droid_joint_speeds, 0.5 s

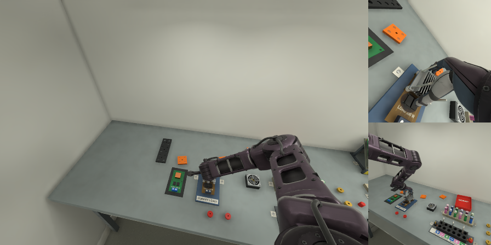R joints 60 50 -112 90 21 -62 111, 457 -316 61, -8 -11 -99, 82 -57 0, 74, tips 13 -4 105, 20 82 106, 6 83 105, -8 33 55, -18 33 50. Torso joints 880. Base. Camera 128 -38 759, 69 -30 -66, -41 -91 0

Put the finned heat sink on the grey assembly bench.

[0.00, 0.00, 0.00, 0.00, 0.00, 0.00, 0.00, 0.49, 0.003, 0.049, -0.002, -0.001, -0.023, 0.005, 0.000, -0.029, -0.002, 0.000, 0.000, -0.008, 0.001, 0.000, -0.008, 0.000, 0.000, 0.000, 0.000]
